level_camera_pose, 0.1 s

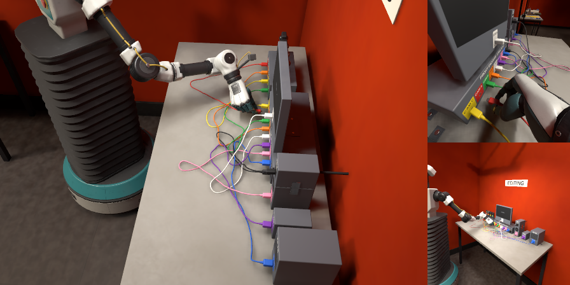R 160 1049 1147, 56 83 -3, -5 0 -100, 3, tips 16 34 124, 16 59 125, 7 45 63, -10 42 56, -22 41 51. Base. Camera 1089, 0 73 68, 100 0 0
R540762537556583497495500400003t500500500i500500500m500500500r500500500l500500500 B500500500

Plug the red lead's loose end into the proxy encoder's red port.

R544763536556583497494500400000t501516494i502485494m500500501r500501499l500500499
